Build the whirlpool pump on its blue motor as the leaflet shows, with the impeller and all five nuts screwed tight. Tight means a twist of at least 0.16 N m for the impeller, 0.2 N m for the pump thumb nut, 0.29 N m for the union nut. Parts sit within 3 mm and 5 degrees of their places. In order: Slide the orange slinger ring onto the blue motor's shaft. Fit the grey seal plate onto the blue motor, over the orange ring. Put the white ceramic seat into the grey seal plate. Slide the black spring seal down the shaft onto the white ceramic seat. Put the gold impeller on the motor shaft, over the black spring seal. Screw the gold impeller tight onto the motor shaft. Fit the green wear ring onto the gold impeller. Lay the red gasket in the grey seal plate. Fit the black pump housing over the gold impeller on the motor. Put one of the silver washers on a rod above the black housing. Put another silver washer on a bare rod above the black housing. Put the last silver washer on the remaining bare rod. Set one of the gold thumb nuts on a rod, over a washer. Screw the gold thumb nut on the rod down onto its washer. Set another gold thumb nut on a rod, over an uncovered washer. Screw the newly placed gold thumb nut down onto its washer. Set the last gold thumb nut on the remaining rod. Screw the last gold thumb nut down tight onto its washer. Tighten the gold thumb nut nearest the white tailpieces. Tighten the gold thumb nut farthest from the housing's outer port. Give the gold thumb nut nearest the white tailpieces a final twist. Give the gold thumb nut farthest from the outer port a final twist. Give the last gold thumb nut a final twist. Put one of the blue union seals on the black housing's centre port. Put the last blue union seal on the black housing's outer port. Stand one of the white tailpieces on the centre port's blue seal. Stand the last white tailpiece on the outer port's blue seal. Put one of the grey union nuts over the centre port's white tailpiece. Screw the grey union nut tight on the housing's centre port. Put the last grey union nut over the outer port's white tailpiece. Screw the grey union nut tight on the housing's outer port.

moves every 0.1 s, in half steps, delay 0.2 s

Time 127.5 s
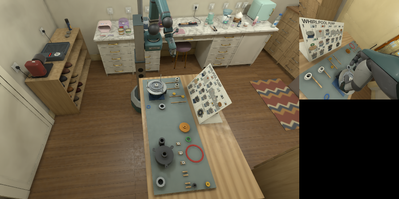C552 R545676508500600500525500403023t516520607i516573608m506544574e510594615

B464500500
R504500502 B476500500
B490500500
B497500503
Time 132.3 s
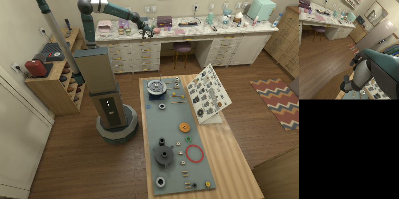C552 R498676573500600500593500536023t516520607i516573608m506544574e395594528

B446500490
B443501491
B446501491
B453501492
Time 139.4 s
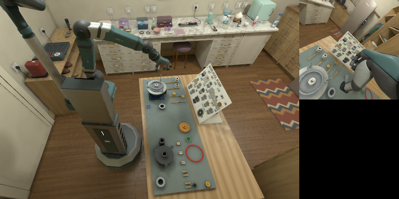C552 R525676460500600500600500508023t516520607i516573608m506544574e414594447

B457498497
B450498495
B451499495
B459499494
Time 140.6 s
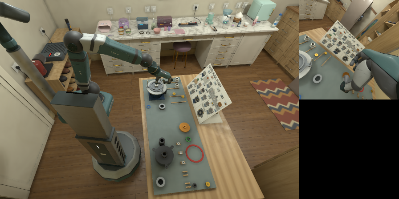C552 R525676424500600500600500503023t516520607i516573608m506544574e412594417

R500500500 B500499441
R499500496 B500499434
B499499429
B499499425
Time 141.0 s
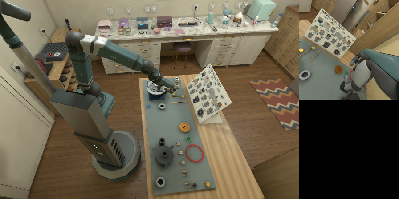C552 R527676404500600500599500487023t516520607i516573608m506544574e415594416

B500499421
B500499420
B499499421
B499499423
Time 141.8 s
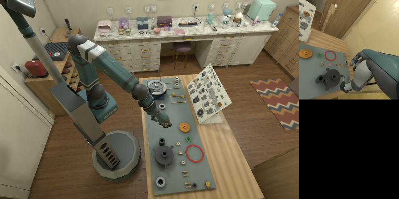C552 R515676348500600500583500444023t516520607i516573608m506544574e420594409

B499498448
B499498456
R501500501 B499498467
B499498477
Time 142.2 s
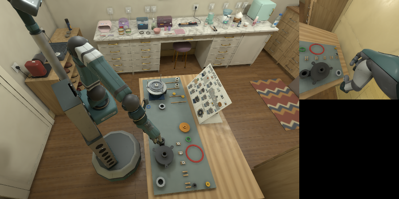C552 R503676330500600500571500430023t516520607i516573608m506544574e421594406

R500500500 B499498487
R501500501
hold
hold
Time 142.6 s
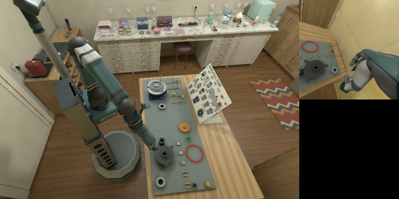C552 R499676324500600500567500426023t516520607i516573608m506544574e421594405

R500490500 B500500500
R500480500
hold
hold
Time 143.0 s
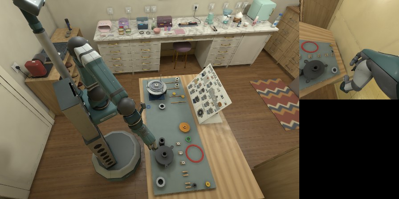C552 R499675324500600500567500426023t516520607i516573608m506544574e421594405

hold
hold
R501498501
Rt501499504i499503506
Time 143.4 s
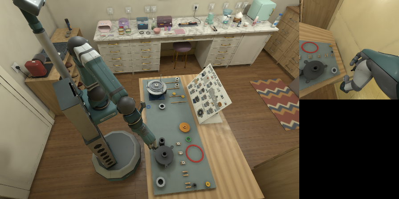C552 R499673324500600500567500426023t516520607i516573608m506544574e421594405

Rt502490513i498513514
Rt501479517i499525516
Rt499472512i500527509
Rt500478504
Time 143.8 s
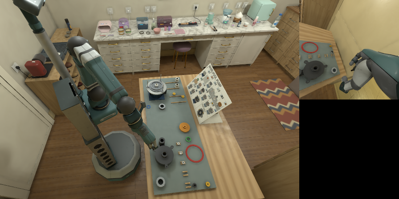C552 R499673324500600500567500426033t518515616i515582619m506544574e420594405

Rt498488499i501507499
Rt498495499
hold
R501504499t499509501i500495502
R518518490t500513501i500489501
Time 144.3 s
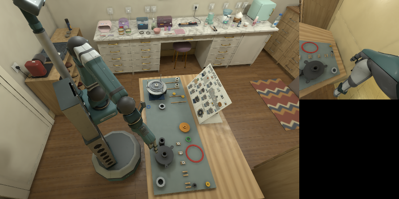C552 R499673324500600500567500426071t516489623i515606624m506544574e420594405

R537536481501500499500t500513501i500489501
R557554471503502497500t500509500i500488500
R567566464503502495500i500488500
R572572463503502495500i500487500
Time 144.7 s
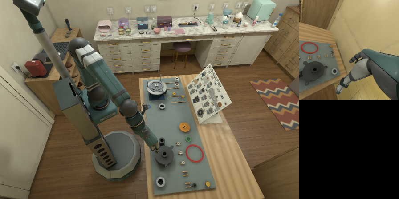C552 R502676323500600501567500426059t515497624i516597626m506544574e424595401

R574574463503502495500t500502498i500488500
R576574462503502495500t500510500i500488500
R576572462503502495500t500512500i500495500
R574572463502502493500t500511500i500495500
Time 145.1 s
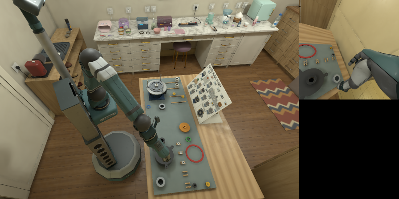C552 R518692314503600504566501425043t515504624i516580625m506544574e439600387

R574572463502504493500t500510500
R573574462502504493500t500500499i500496500
R573572462502504493500t501506499i501490498m500500498
R574572463503504495500t500501500i500498500m500499500
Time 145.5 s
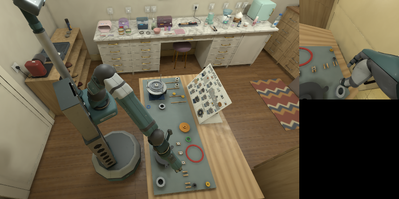C552 R533706307506600506565501424028t515516624i516573625m506544574e454612375

R574572463503504495500t500509499i500494499m500500499
R575574460500504494500t500501501i499505501m500500501
R573574462500504494500
R569574466500504494500
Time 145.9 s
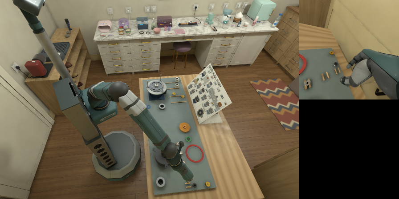C552 R549722299509599509562502422020t515521624i516567625m506543574e467629365

R558570469500504494500t500499500
R538558480
R519542491
R506520498
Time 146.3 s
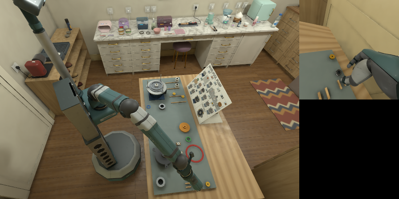C552 R565740290512599511560501420021t515522625i515571625m506544574e477652358

hold
hold
hold
R500500500
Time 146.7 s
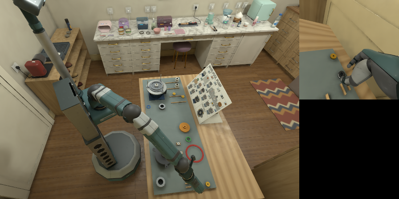C552 R568746289513599510560500420021t515522624i515571625m506544574e479659357

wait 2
R504518504500500500500
R505534509
R504534507
R501524501
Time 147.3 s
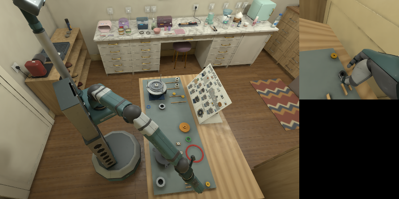C552 R568748290514599511560500420021t515522624i515571625m506544574e479660357

R500510500
R500504500500500500500
hold
hold
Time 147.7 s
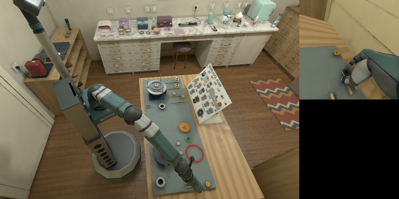C552 R569753290514598511560500420021t515522624i515571625m506544574e480663357

Rt500506500i500495500
hold
Ri500495500
Rt500505500i500495500
Rt500504500i500495500
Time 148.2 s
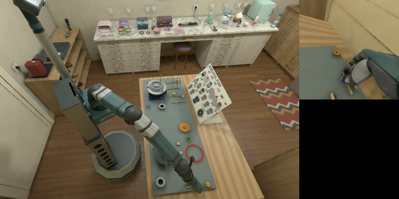C552 R569753290514598511560500420015t515526624i515568626m506544574e480663357

Rt500505500i500494500
Rt500503499i500496499
Rt500507498i501493498m500500498
Rt501510497i502489496m500500497
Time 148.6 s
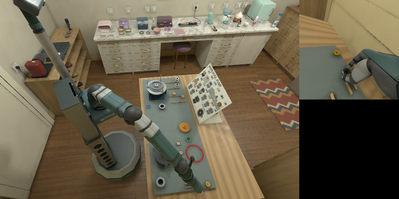C552 R569753290514598511560500420011t515528625i515565626m506544574e480663357

Ri502490497m500500497
Rt501512497i502489497m500500497
Ri501489497m500500497
Rm500500497
